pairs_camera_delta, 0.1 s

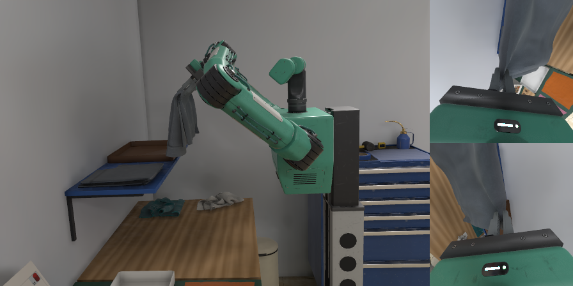R -107 -222 1648, -73 66 18, -68 -73 -9, 8. L -121 -188 1454, -73 66 17, 68 73 9, 8. Base. Camera 753, -5 -98 -18

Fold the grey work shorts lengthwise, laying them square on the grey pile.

R: position x=+0 y=-1 z=+3 rotation rx=+0.0 ry=+0.0 rz=+0.1 grip=-3 | L: position x=+0 y=-1 z=+2 rotation rx=+0.0 ry=-0.1 rz=+0.1 grip=-4 | base forward=+0 left=+0 turn_left=+0.0
